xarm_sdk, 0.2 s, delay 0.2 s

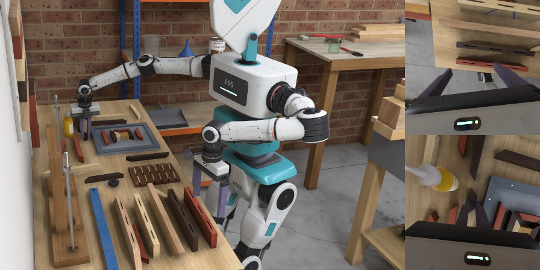R 466 -669 24, -3 -17 -98, -98 18 0, 18. L 400 250 138, 0 0 -100, 0 -100 0, 128. Base. Camera 1167 1235 957, -54 -73 -42, -82 57 6
right.set_servo_cartesian([466.4, -668.8, 24.0, 179.9, -10.1, -100.3])
right.set_gripper_position(123)
left.set_servo_cartesian([399.8, 249.8, 138.1, 180.0, 0.0, 0.1])
left.set_gripper_position(850)
base.move(0.0, 0.0, 0.0)

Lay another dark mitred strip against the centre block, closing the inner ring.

right.set_servo_cartesian([461.0, -663.6, 57.3, 179.9, -10.1, -97.5])
right.set_gripper_position(0)
base.move(0.0, 0.1, 0.0)
